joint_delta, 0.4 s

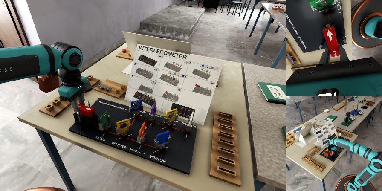R joints -7 -18 122 0 76 -99, 463 49 110, 0 0 -100, -96 -29 0, 27. Base. Camera 200 -468 580, 64 47 -61, 61 -79 3

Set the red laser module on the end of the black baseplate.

R501500505502493499473 B500500500
